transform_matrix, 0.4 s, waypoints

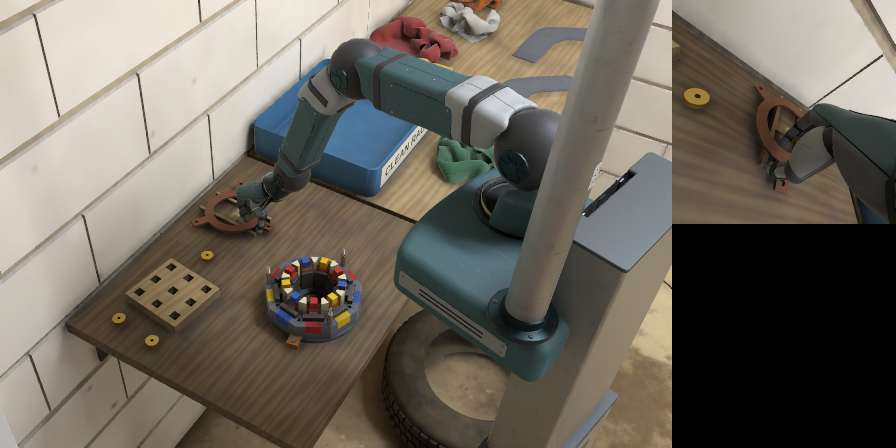R 673 -4 24, 0 1 -100, 100 -4 0, 17, tips 15 24 125, 15 69 125, 6 43 74. Base. Camera -300 812 1214, 48 -55 -68, -72 -70 5
matrix: 0.039 0.999 0.002 0.673 0.999 -0.039 0.006 -0.004 0.006 0.002 -1.000 0.024; gripper: 0.017; thumb: 0.015 0.024 0.125; index: 0.015 0.069 0.125; middle: 0.006 0.043 0.074
base: 0.000 0.000 0.000

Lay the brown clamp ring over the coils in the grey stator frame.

matrix: 0.038 0.999 0.002 0.673 0.999 -0.038 0.006 -0.004 0.006 0.002 -1.000 0.024; gripper: 0.008; thumb: 0.015 0.031 0.124; index: 0.015 0.064 0.125; middle: 0.007 0.043 0.074
base: 0.000 0.000 0.001
